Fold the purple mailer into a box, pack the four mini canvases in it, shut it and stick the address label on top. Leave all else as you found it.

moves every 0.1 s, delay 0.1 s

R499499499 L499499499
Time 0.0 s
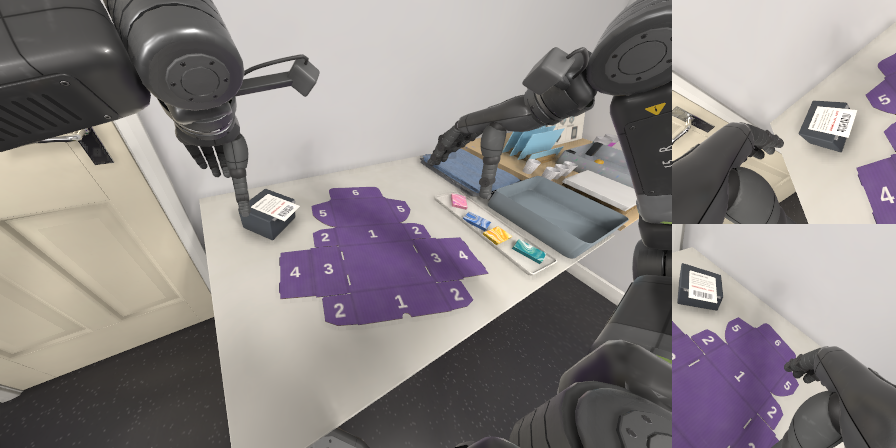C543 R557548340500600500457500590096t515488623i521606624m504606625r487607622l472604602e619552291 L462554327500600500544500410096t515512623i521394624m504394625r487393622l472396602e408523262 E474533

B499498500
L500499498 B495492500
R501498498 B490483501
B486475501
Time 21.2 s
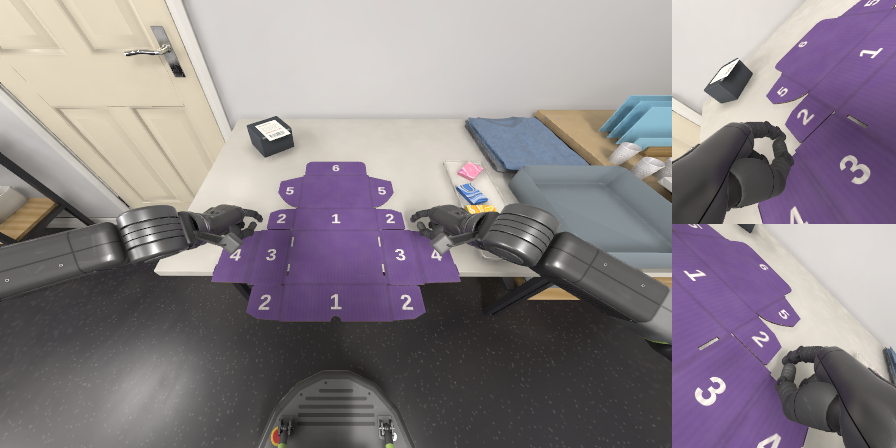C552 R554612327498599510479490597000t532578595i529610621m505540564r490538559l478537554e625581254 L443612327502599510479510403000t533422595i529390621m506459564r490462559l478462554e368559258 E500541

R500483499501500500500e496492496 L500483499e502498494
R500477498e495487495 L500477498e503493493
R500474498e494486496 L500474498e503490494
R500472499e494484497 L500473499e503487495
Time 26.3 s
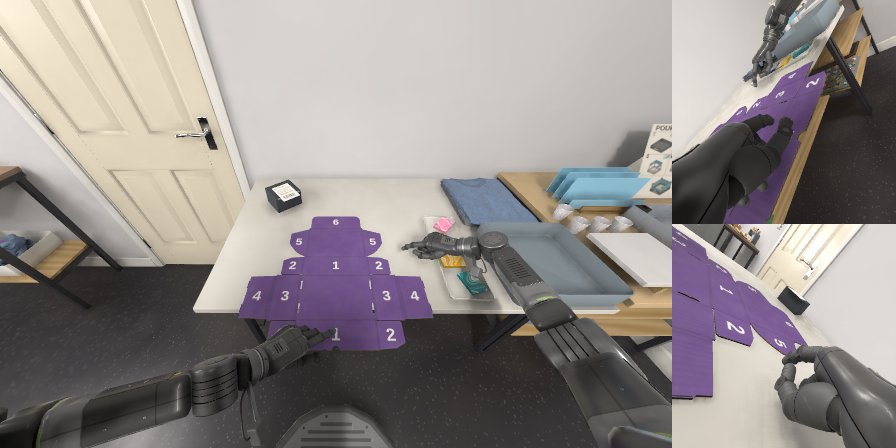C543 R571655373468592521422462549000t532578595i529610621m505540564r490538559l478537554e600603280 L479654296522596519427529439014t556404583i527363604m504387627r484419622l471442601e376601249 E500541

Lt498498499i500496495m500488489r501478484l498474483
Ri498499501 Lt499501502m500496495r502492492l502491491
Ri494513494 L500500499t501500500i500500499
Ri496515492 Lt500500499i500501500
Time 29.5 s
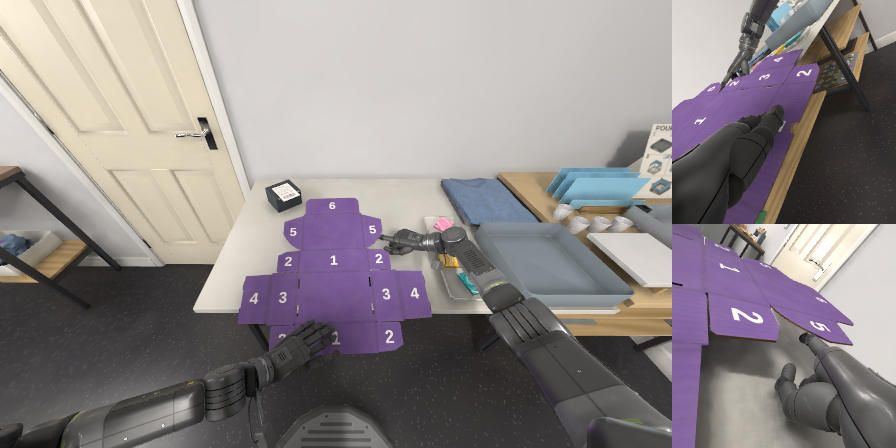C543 R549660382468593519419463546000t532578595i527643597m505540564r490538559l478537554e584603291 L480666297523596519427530439028t555396574i526359600m505347602r483357599l460377585e380606246 E500541

L517480541i501497496e513497542
L522488549
L524499550
Ri499500500 L520510541i500497496
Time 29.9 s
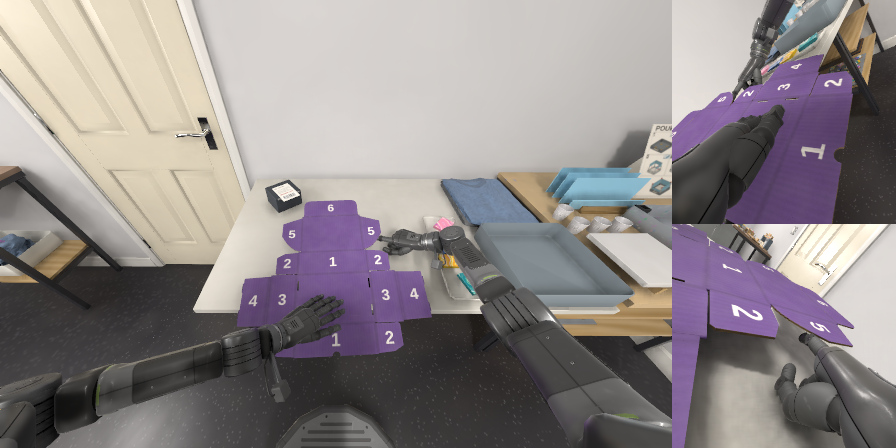C543 R548661382467593518418463543000t532578595i527643597m505540564r490538559l478537554e581601294 L486659313523596519427529439028t555396574i526360601m505347602r483356598l460377585e385605262 E500541

L514517528i500501500
R499498499i498500499 L508519515i500497497
Ri499501499 L503518504
R494490495501495499500i500502498 L500514499i500496495
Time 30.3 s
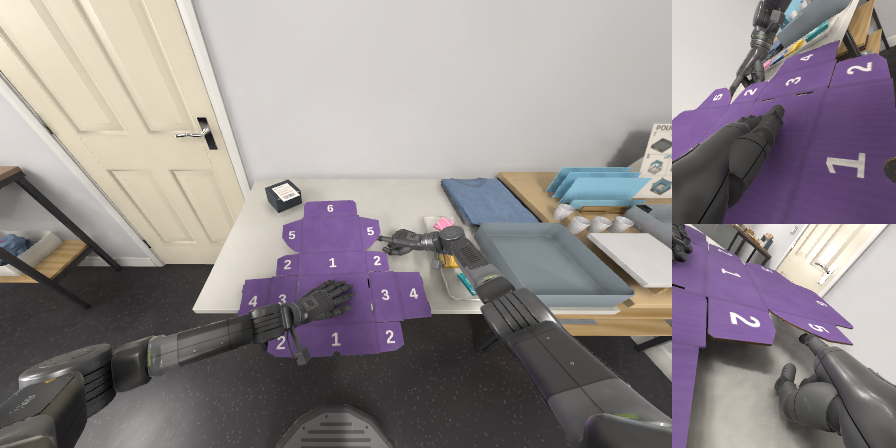C543 R548661382467593518418463543000t532578595i526643598m505540564r490538559l478537554e581602293 L493665326523596519427530439028t555396574i526360602m505346601r483355597l460377585e394608271 E500541

R487478489502486498500i502503497 Li500498497
R484472486506479496500i505503496 Lm500503503r500502502
R483472486510476495500i508503495 Li501499498m500503504r500502503
R486475484512475494500i512504494
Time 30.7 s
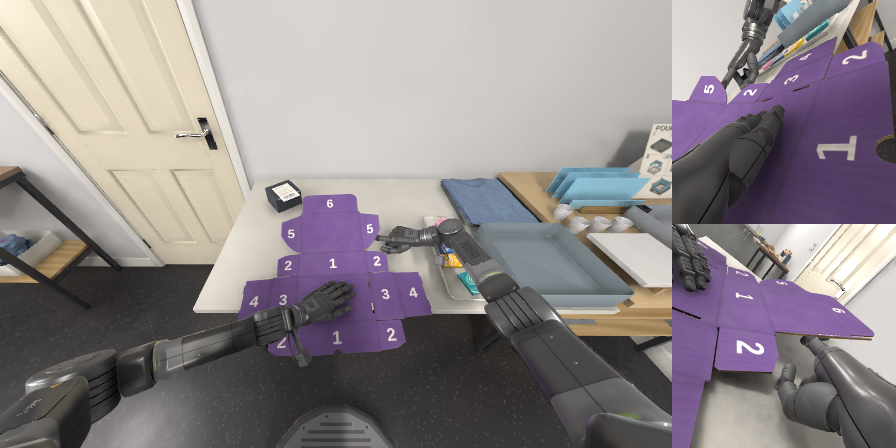C543 R544654379468593516411464527000t532578595i523643598m505540564r490538559l478537554e583600294 L493667327525595521427532439031t555396574i526357597m504344599r482353595l460377585e395610269 E500541

R488477481514475494500i513504494e513496497 L499505498i501499497r500503504
R492479476514478494500 Li501499497m501504505r500504504
R496483470513482493500i504500499 Li501499497
R500488464508489491500i496500499 Li501499496
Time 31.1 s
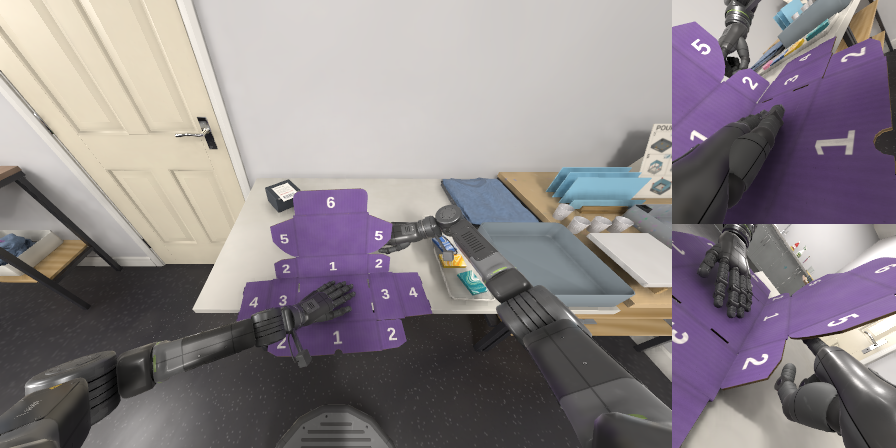C543 R540644372470593523405471490000t532578595i534646594m505540564r490538559l478537554e589599292 L493667326525595521427532439030t555396574i527357598m504345600r482354597l460377585e395610269 E500541

R503494461501499489500i489501498 Li500499495
R504499461495508489500i488499501 Li500499496r499502502
R503503461492514489500i488498502 Li499500501m499503503
R502505466491515491500i495496505 Lr499502502
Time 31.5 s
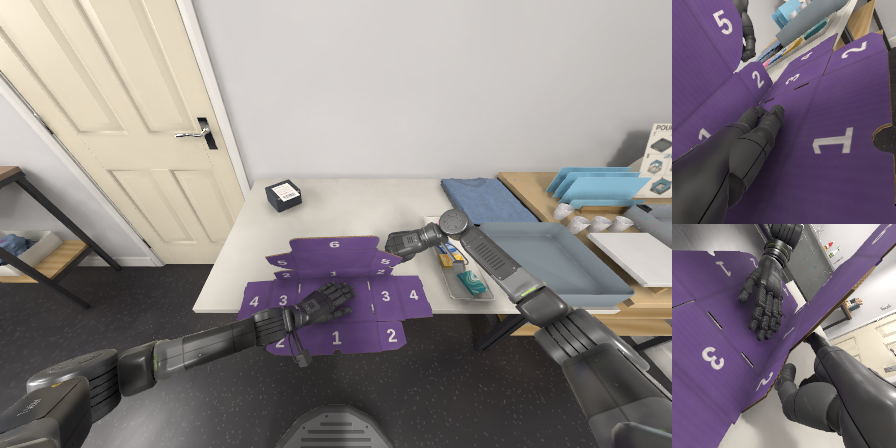C543 R541642357483595525402487486000t532578595i523645594m505540564r490538559l478537554e601600281 L493668326524595520427531439030t555396574i527356594m505346601r483356598l460377585e395610270 E500541

R502506472491514492500i504496506 Li500500502m499503503r499502503
R501506476491513493500i511495507e512494490 Li500501502m499504504
R501506478492512494500i511496506 Lr499501502
R501505484495508496500i512497504 Li500501501
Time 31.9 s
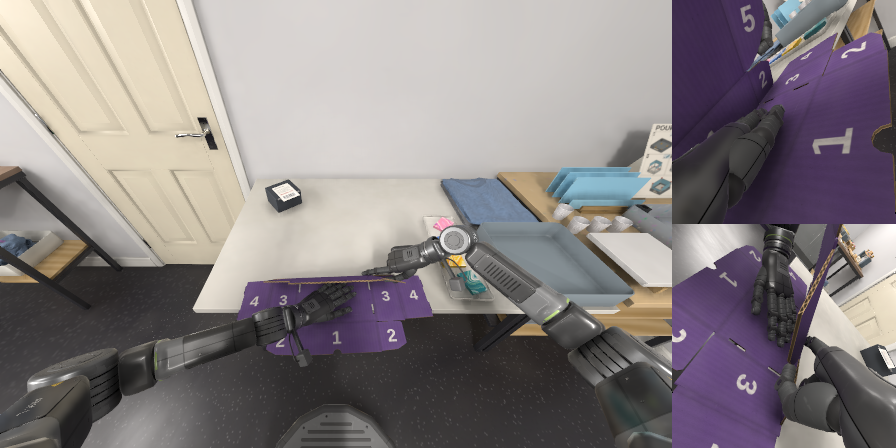C543 R543644344499599514400498508000t532578595i520643598m505540564r490538559l478537554e609599274 L493668327524595520427531439030t555396574i527356596m505346601r482356598l460377585e395610270 E500541

R500502492498503498500i512498502 Lr499501501
Ri512502495 Lr499500499
Ri511503494 Lm498504504
Ri507503494 Lr499500500
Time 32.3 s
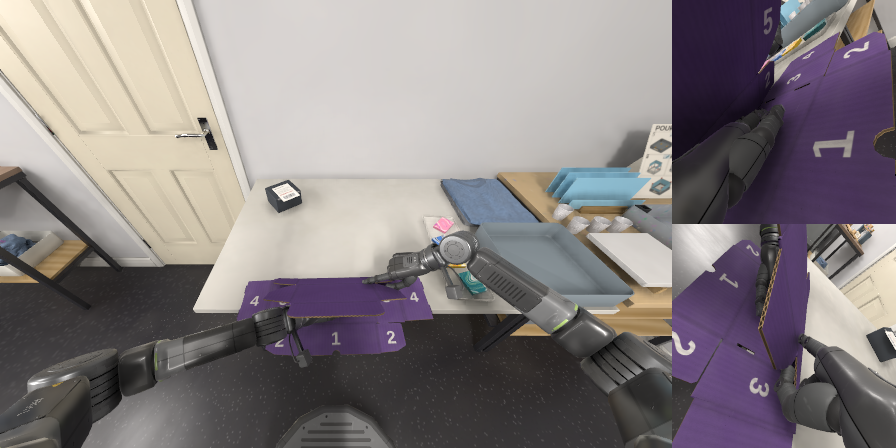C543 R543646340503600509401501517000t532577596i529643598m505540564r490538559l478537554e611598272 L493668326524595520427531440029t555396574i527357597m506347602r482356598l460377585e395610270 E500541

Ri501502497 Lm497504505r500501501
R497497508503493502500i495499501 Lr501500500
R495493522508485506500i490496505 Lm496504505
R494491532511481509500i487493509 Lm496504504
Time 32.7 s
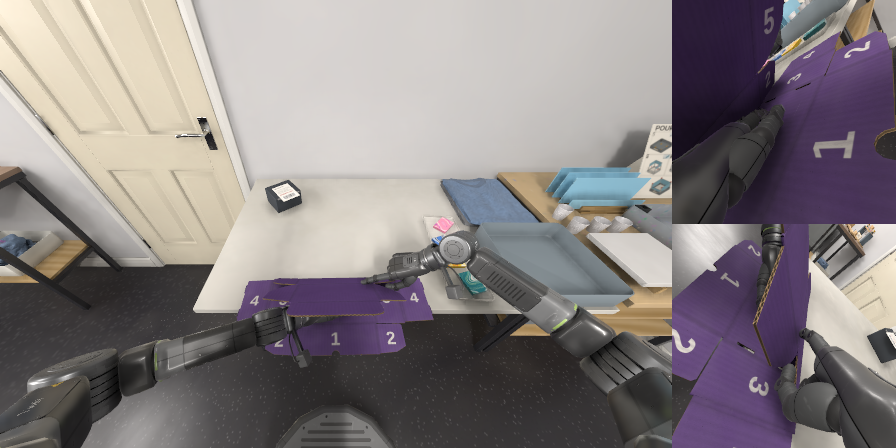C543 R543646341502599511401500514001t532578595i531646593m505540564r490538559l478537554e610599273 L493668326524595520427531440030t555396574i527357597m506347602r482356598l460377585e395610270 E500541

R494491534512480510500i489495506
R495494539509484512500i496496506
R496499545505491513500i506499502
R502506545500500513500i512502499 L497489497498501502500
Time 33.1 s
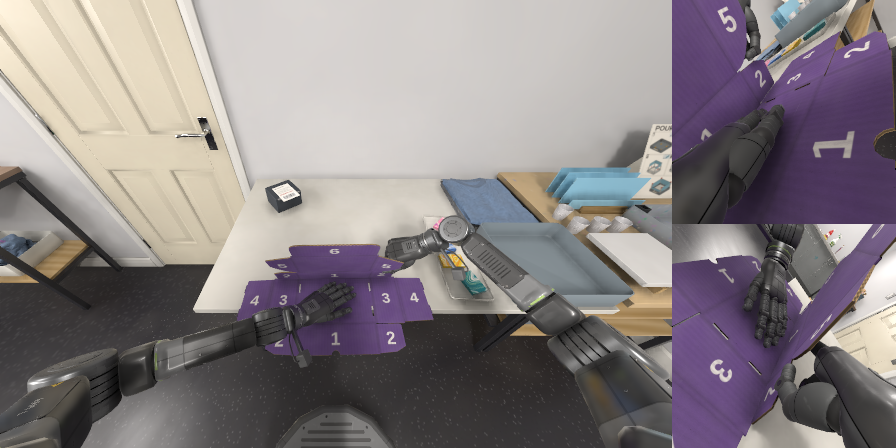C543 R540643356482596523402485487000t532578595i517640600m505540564r490538559l478537554e602600281 L493668326524595520426531440030t555396574i527357597m505347602r482355597l460377585e395610270 E500541

R512513541494509511500i512504495 L495470491497504504500m496504504
R525519532490516508500i507503496 L496462497497510507500m499501501
R536522522489519504500i500502498 L497467510496517509500m502497497e496452544
R543520509489516498500i497500500 L498473521495521510500e505444550
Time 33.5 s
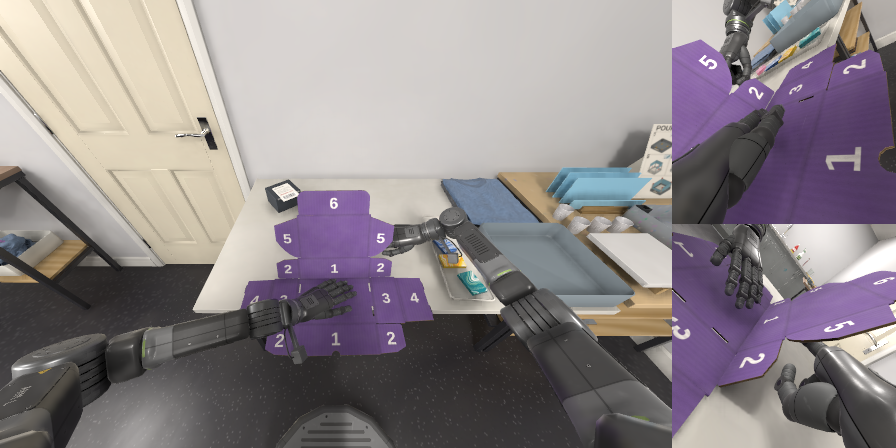C543 R544647372468593519405468497000t532578595i530643597m505540564r490538559l478537554e588599292 L492659324520597516421526445028t555396574i527357597m501350606r483355597l460377585e392602276 E500541

R544509495490509490500 L498476524495521510500e512444546
R543500484491504484500 L497475525496520510500m501499499e516455536
R543495476491500480500 L497475525495521510500e520473526
R542494474491498479500 L498475523495521509500
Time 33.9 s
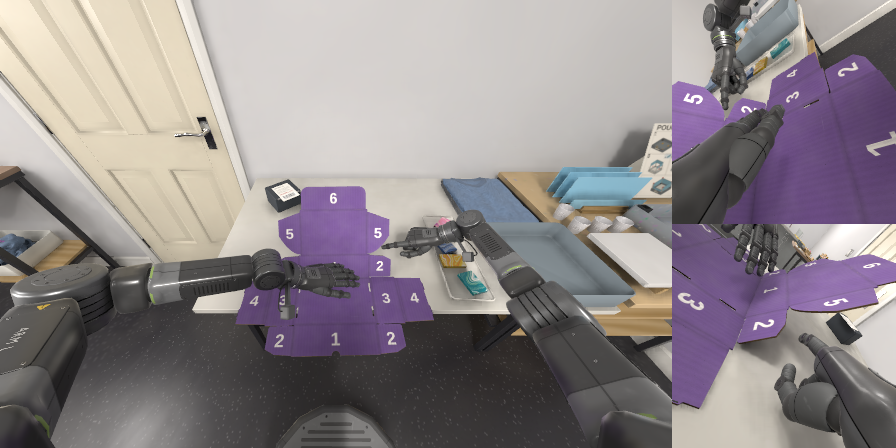C543 R562653371481598509403480517000t532578595i527643597m505540564r490538559l478537554e592595292 L490648334508600506405509470029t555396574i527357597m504347603r483355597l460377585e395580294 E500541

R527494483494499486500 L499482514496514505500
hold
L499499499500501500500
hold
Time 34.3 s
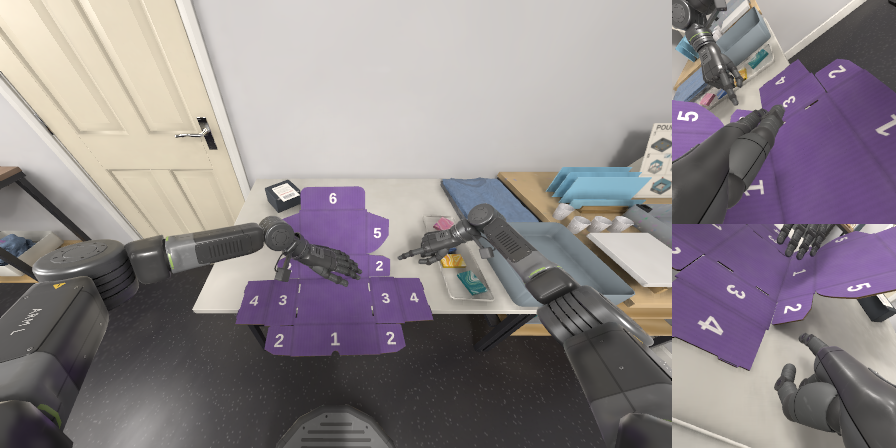C543 R575652364501600500401501516000t532578595i527643597m505540564r490538559l478537554e600592288 L489642340500600499401500490030t555396574i527357597m504347602r483355597l460377585e401576300 E500541

hold
R500499499
L500500498
hold
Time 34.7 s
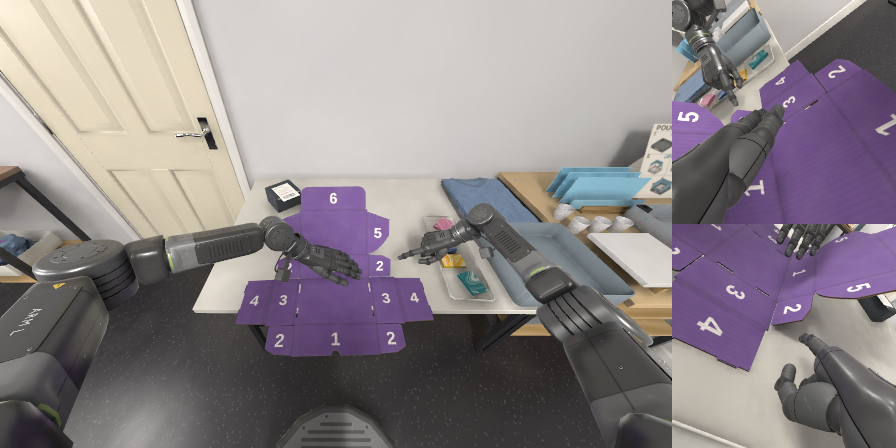C543 R575651365501600500401501516000t532578595i527643597m505540564r490538559l478537554e600592288 L490642340500600500401500490030t555396574i527357597m504347602r483355597l460377585e402576300 E500541

L499499498
hold
hold
hold
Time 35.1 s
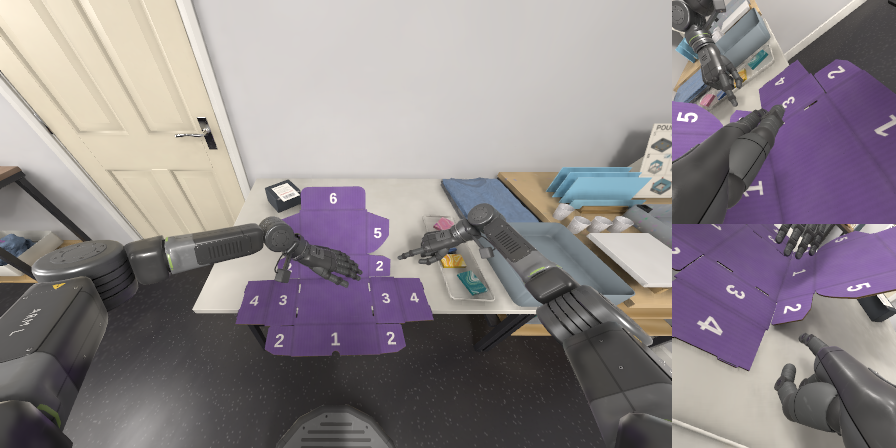C543 R575651365501600500401501516000t532578595i527643597m505540564r490538559l478537554e600592288 L490642340500600500401500490030t555396574i527357597m504347602r483355597l460377585e401576300 E500541

Lt503502501i500502502
Lt519519512i498510511m500506506r500502502l500500501
Lt522547530i496522520m500519515r502511510l502503504
Lt501575544i495529522m500528518r503518515l505509510
Lt457590540i496528517m500537516r504525517l509515514
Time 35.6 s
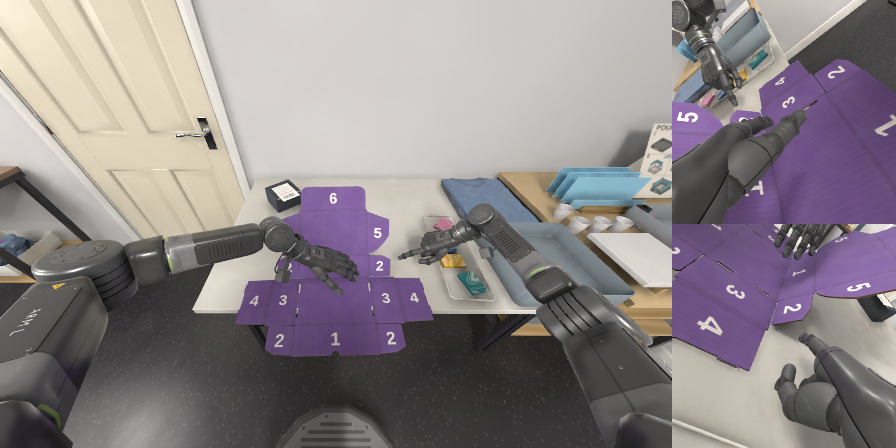C543 R575651365501600500401501516000t532578595i527643597m505540564r490538559l478537554e600592288 L489642340500600500401500490044t576424593i524371611m504359613r484362604l461378587e401576300 E500541

Lt445572522i498518509m500525509r503525514l509515513
Lt454542505m500516504r502518509
Lt475520497m500507501r501511505l503505504
Lt491509498
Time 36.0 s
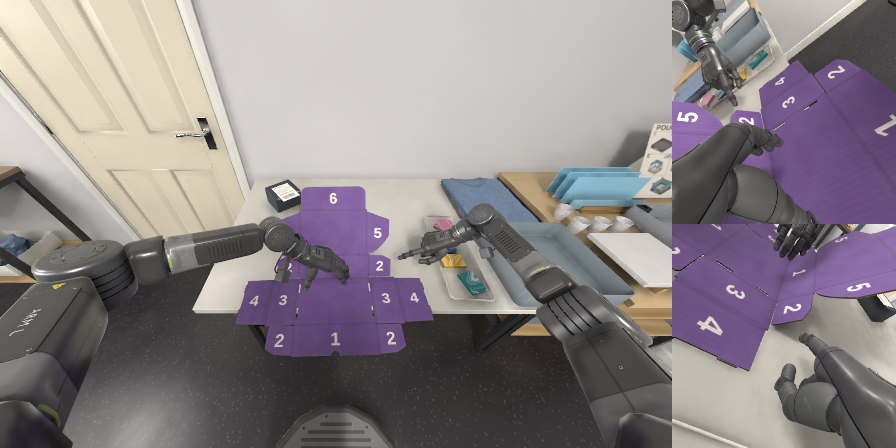C543 R575651365501600500401501516000t532578595i527643597m505540564r490538559l478537554e600592288 L489642340500600500401500490096t522506625i521394624m504390625r487389620l471396602e401576300 E500541

R495504498500500499500 L501510499t495504499
R486514497500499497500 L503528499t499501499r500501500
R477519497499499497500 L503536498t499500500
R471514498500500498500 L501528499
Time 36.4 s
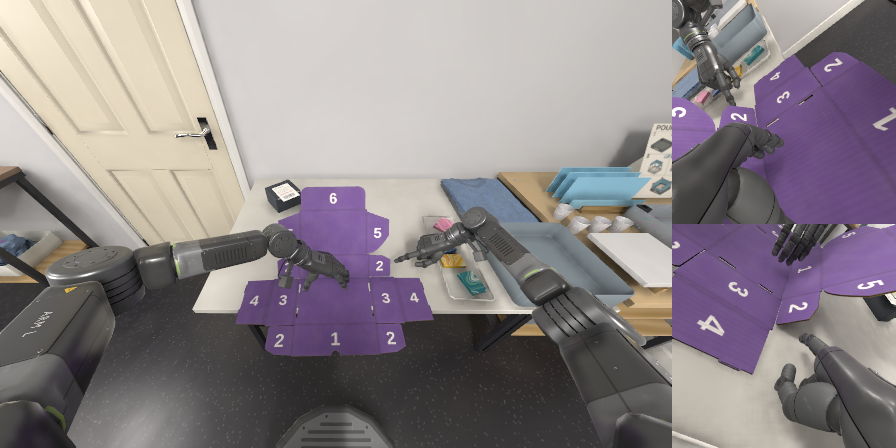C543 R571656364503600500401503515000t532578595i527643597m505540564r490538559l478537554e599593289 L490650340500600499401500490096t515512623i521394624m504393625r487393622l472396602e403579300 E500541

R476504495500501498500e500504497 L500515499e505506500
R487493488500502497500 L499508498
R497487484499504496500 Lm499499501
R500487482499504496500i500500499
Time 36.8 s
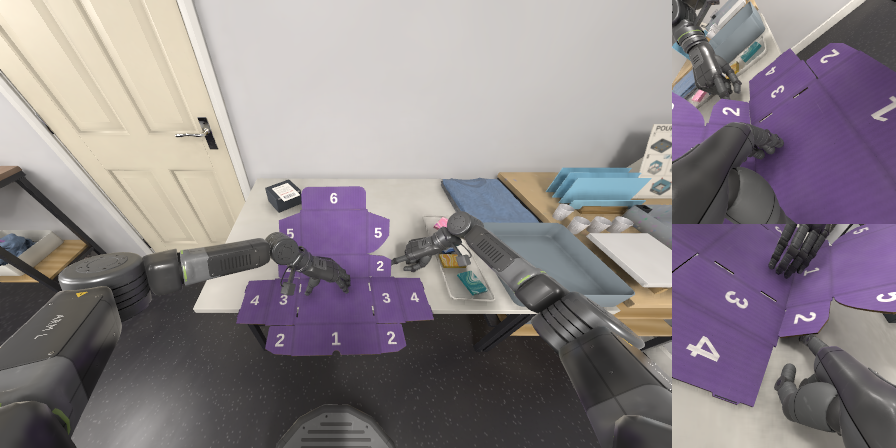C543 R564656361507600499402507518000t532578595i527643597m505540564r490538559l478537554e599595288 L491654341502600501401502490096t515513623i521394624m505394624r487393622l472396602e405583300 E500541

R499486482499504495500i500501499 Lm498499501
R498484482499504495500i501501498
R493482479498506494500i501502498
R487480475497508492500i502502498 L498506498m498498502
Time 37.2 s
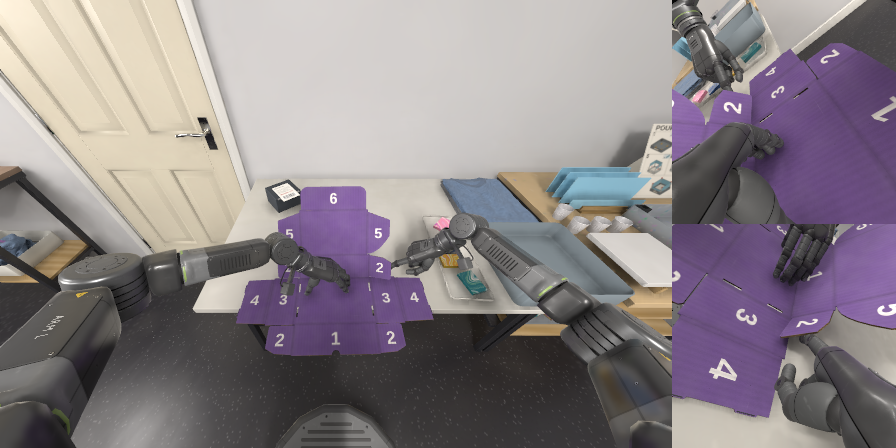C543 R563650353515599497404515524000t532578595i526643597m505540564r490538559l478537554e607594282 L491654341502600501401503490096t515513623i521394624m505395624r487393622l472396602e405583300 E500541

R479478474496511489500i502502498 Lt501499501m498497502
R474480475495515488500
R470484477494518488500i502500499
R466488480493520488500
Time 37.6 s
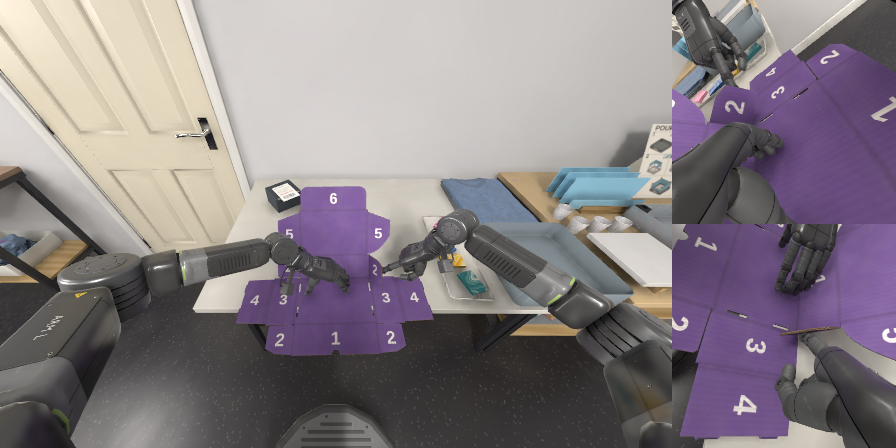C543 R555642342529595487414532540000t532578595i527644596m505540564r490538559l478537554e610591280 L491654341503600501401503490096t515512623i521394624m504395626r487393622l472396602e404583300 E500541

R465492484492522489500 Lm498497500
R464495488492523490500i501500500 Lt500499500m498496500
R464499493493524492500i500499501
R465502498494524495500i499499502
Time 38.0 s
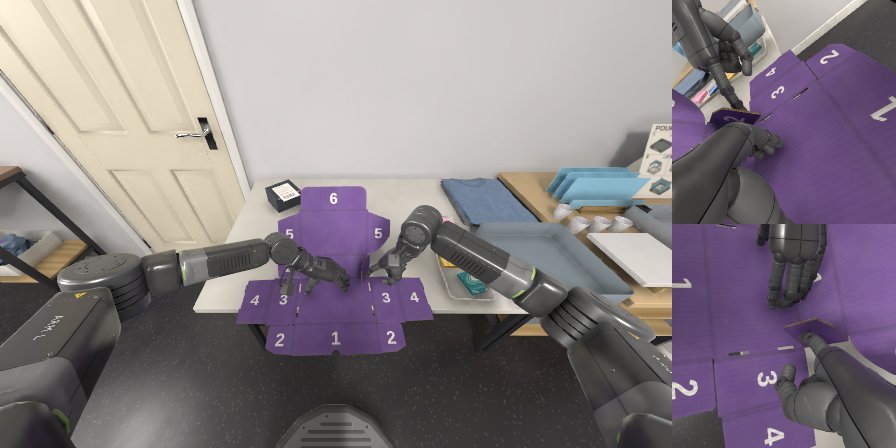C543 R540639335536587466437549560000t532578595i528643596m505540564r490538559l478537554e601592288 L491654341503600501401503490096t515512623i521394624m504394625r487393622l472396602e405583299 E500541

R471504501495521497500i498500501 Lm497497500
R481504502497514498500i498500501e482501510 Lt501499501
R490503503498508499500i499501498 Lm497497501
R495502503499505499500i501502497
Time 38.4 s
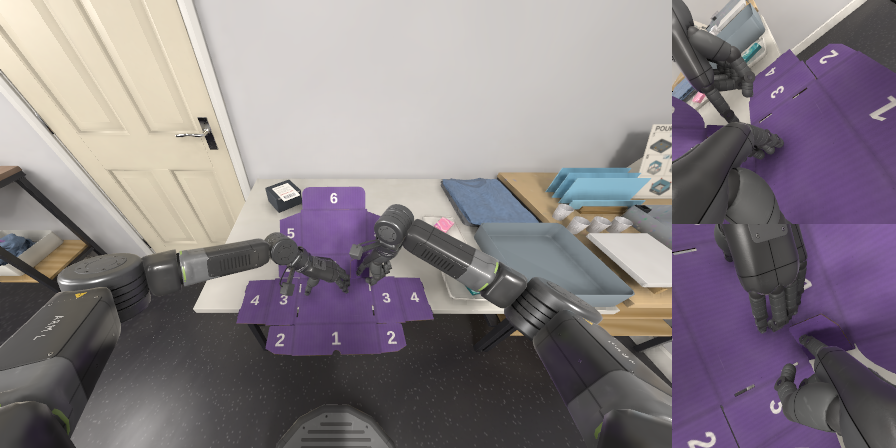C543 R530640335529583452457556571000t532578595i525643598m505540564r490538559l478537554e590595295 L491654341503600501401503490096t515512623i521394624m504393625r487393622l472396602e405583299 E500541

R505500501500497500500i503504494
R521495498503485503500i504503495
R534494499506477505500i504502497
R540496501507474506500i503500500 Lt501500500m498497500
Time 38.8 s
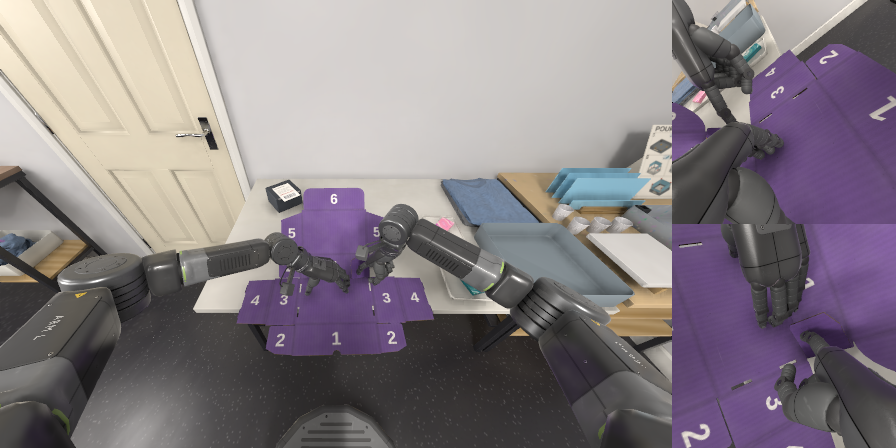C543 R534640335532585458448553567000t532578595i528645594m505540564r490538559l478537554e592594294 L492654341503600501401503490096t515512623i521394624m504393626r487393622l472396602e405583299 E500541

R541500506507474508500i500498504
R542503512507476510500i498498504
R539507502508481513500i497498503
R533508481511489518500i498499500
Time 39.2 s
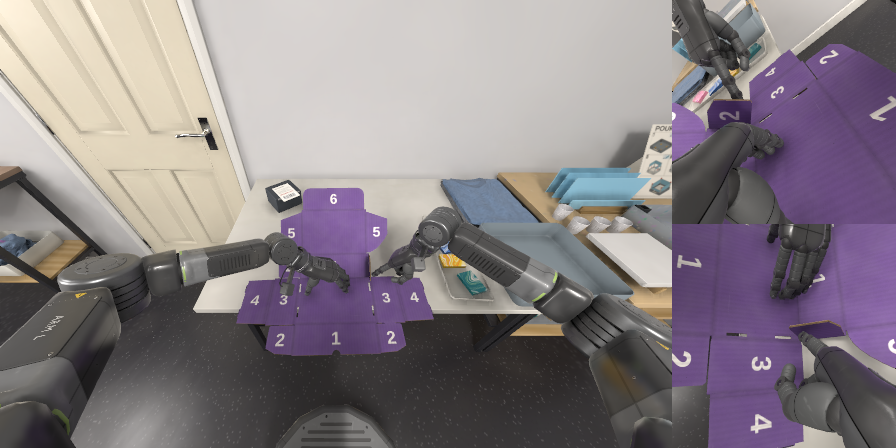C543 R551640339532593480421538548000t532578595i529644596m505540564r490538559l478537554e607591284 L491654341503600501401503490096t515512623i521394624m504394625r487393622l472396602e405583299 E500541

R525510459513496521500i499500499 Lt501499500
R518510445513502522500i499500499
R505511440511506519500 Lt501498500
R490513442508509514500
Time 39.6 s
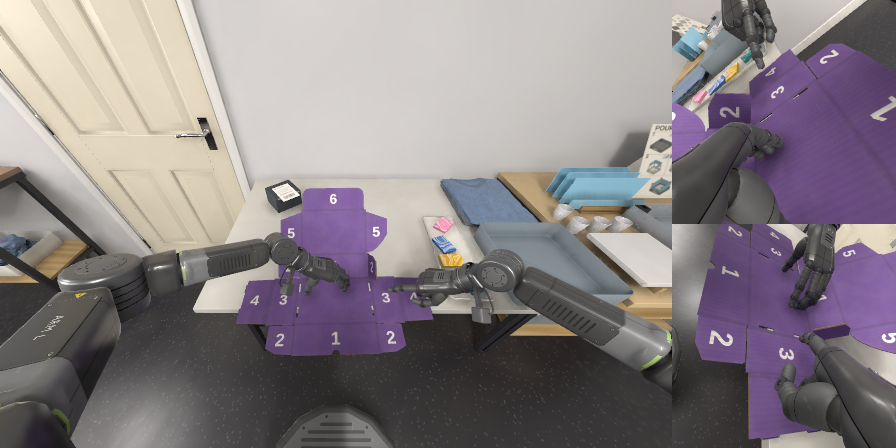C543 R560645322504600499413504549000t532578595i527643596m505540564r490538559l478537554e626586257 L491654341503600501401503490096t515512623i521394624m503393625r487393622l472396602e404583300 E500541

R479514447505511509500 Lt501498500m499498500
R475513455503511506500 Lt501497500
R475512460503510504500
R476517464503510504500 Lt501497501m500500501
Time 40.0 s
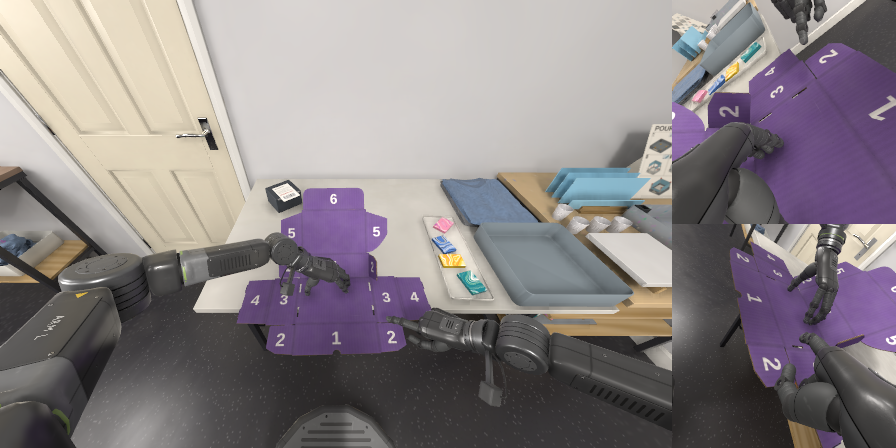C543 R551651300492599507422490561000t532578595i526643596m505540564r490538559l478537554e633577240 L491654341502600501401502490096t516510622i521394624m503391625r487393622l472396602e405583300 E500541

R477525465503511504500
R474529464503511504500 Lm500501501
R467527458503512505500 Lm500501501
R461523461503513508500 Lm500502501
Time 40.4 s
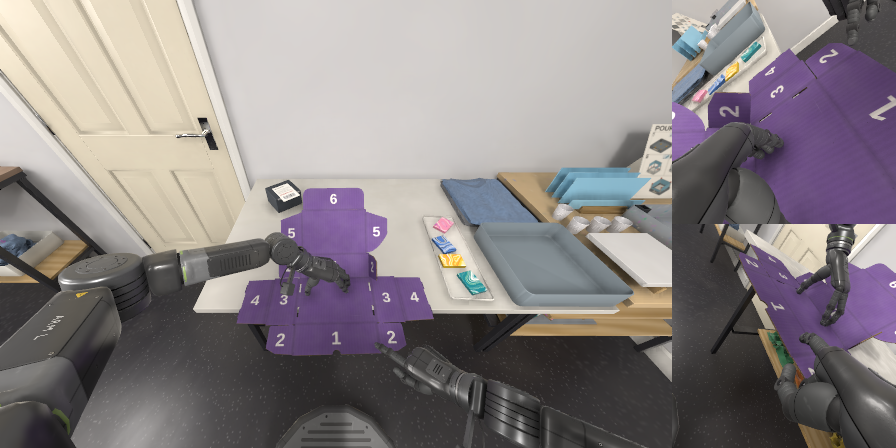C543 R540661284487598513433482572000t532578595i526643596m505540564r490538559l478537554e628590227 L491654341502600501401502490096t516510623i521394624m503392625r487393622l472396602e405583300 E500541

R457521476502513511500
R454524490501512513500 Lt500498500
R453532499501511515500 Lm501503501
R462530502501508513500
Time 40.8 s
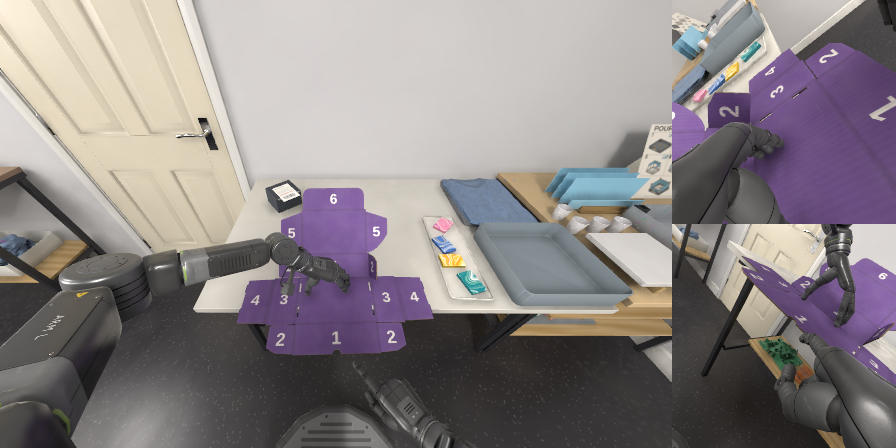C543 R520671275473594519452470582000t532578595i526643596m505540564r490538559l478537554e607609201 L491654341502600501401502490096t516510623i521394624m503392625r487393622l472396602e405583300 E500541

R479517501501504507500
Lm501504502
hold
Lm501505502
